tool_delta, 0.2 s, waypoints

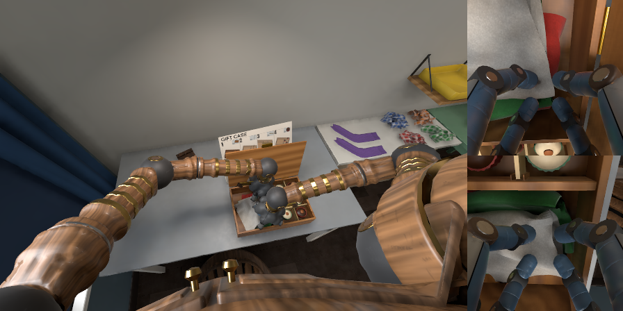R 157 924 257, -1 100 4, -57 3 -82, 39, tips 0 -29 178, 29 0 179, 0 29 179, -29 0 179. L 133 926 387, -1 100 4, -82 -3 57, 32, tips 0 26 179, 26 0 179, 0 -26 179, -26 0 179. Base. Camera 1005, 0 83 56, 100 0 0

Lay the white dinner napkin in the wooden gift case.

R503497499499501500499t500500500i501499500m500500500r499500500 L497495501500499500501t500500500i500500500m500500500r500500500 B500501500
